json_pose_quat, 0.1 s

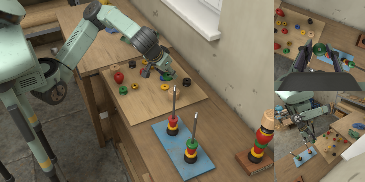R 666 -197 286, 50 16 -85, 29 -96 0, 44. Base. Camera 217 -881 953, 30 67 -68, 89 -46 -6
{"arm": {"position": [0.666, -0.197, 0.286], "rotation": [0.042, -0.952, -0.141, -0.268], "gripper": 0.044}, "base": [0.000, 0.000, 0.000]}

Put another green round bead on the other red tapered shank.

{"arm": {"position": [0.656, -0.230, 0.310], "rotation": [0.019, -0.960, -0.066, -0.272], "gripper": 0.034}}
